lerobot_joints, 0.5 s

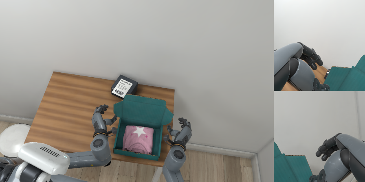R joints -18 72 -9 122 -13 -32 142, 566 -352 199, 69 47 -55, 65 -74 18, 47, tips 16 15 123, 26 78 125, 6 79 125, -15 79 121. L joints 25 10 -62 106 -48 -96 139, 535 -36 203, 82 -31 -48, -44 -88 -17, 47, tips 17 -15 123, 26 -78 125, 6 -78 125, -15 -78 121. Torso joints 636. Base. Camera -112 -246 1323, 58 9 -81, 25 -97 8
{"right_j1.pos": -18.3, "right_j2.pos": 71.7, "right_j3.pos": -8.7, "right_j4.pos": 121.9, "right_j5.pos": -12.6, "right_j6.pos": -32.1, "right_j7.pos": 142.5, "right_grip.pos": 49, "right_thumb_x.pos": 16.3, "right_thumb_y.pos": 15.4, "right_thumb_z.pos": 123.4, "right_index_x.pos": 26.4, "right_index_y.pos": 78.5, "right_index_z.pos": 124.8, "right_middle_x.pos": 5.6, "right_middle_y.pos": 78.7, "right_middle_z.pos": 125.0, "right_ring_x.pos": -15.5, "right_ring_y.pos": 79.1, "right_ring_z.pos": 120.7, "left_j1.pos": 24.6, "left_j2.pos": 10.2, "left_j3.pos": -61.7, "left_j4.pos": 105.7, "left_j5.pos": -47.5, "left_j6.pos": -95.5, "left_j7.pos": 139.5, "left_grip.pos": 49, "left_thumb_x.pos": 16.7, "left_thumb_y.pos": -15.3, "left_thumb_z.pos": 123.5, "left_index_x.pos": 26.4, "left_index_y.pos": -78.4, "left_index_z.pos": 124.7, "left_middle_x.pos": 5.6, "left_middle_y.pos": -78.5, "left_middle_z.pos": 124.6, "left_ring_x.pos": -15.4, "left_ring_y.pos": -78.4, "left_ring_z.pos": 121.3, "t1.pos": 635.7, "forward.pos": 0.0, "left.pos": 0.0, "turn_left.pos": 0.0}

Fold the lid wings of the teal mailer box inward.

{"right_j1.pos": -21.7, "right_j2.pos": 70.2, "right_j3.pos": -7.1, "right_j4.pos": 121.6, "right_j5.pos": -24.2, "right_j6.pos": -31.5, "right_j7.pos": 138.6, "right_grip.pos": 49, "right_thumb_x.pos": 16.5, "right_thumb_y.pos": 15.5, "right_thumb_z.pos": 123.4, "right_index_x.pos": 26.2, "right_index_y.pos": 78.5, "right_index_z.pos": 124.8, "right_middle_x.pos": 5.6, "right_middle_y.pos": 78.6, "right_middle_z.pos": 125.0, "right_ring_x.pos": -15.9, "right_ring_y.pos": 79.1, "right_ring_z.pos": 120.7, "left_j1.pos": 27.6, "left_j2.pos": 9.8, "left_j3.pos": -64.3, "left_j4.pos": 105.9, "left_j5.pos": -47.5, "left_j6.pos": -102.5, "left_j7.pos": 124.6, "left_grip.pos": 48, "left_thumb_x.pos": 17.0, "left_thumb_y.pos": -15.2, "left_thumb_z.pos": 123.0, "left_index_x.pos": 26.6, "left_index_y.pos": -78.7, "left_index_z.pos": 124.7, "left_middle_x.pos": 5.6, "left_middle_y.pos": -78.1, "left_middle_z.pos": 124.5, "left_ring_x.pos": -15.7, "left_ring_y.pos": -78.5, "left_ring_z.pos": 121.3, "t1.pos": 636.3, "forward.pos": 0.1, "left.pos": 0.0, "turn_left.pos": 0.0}
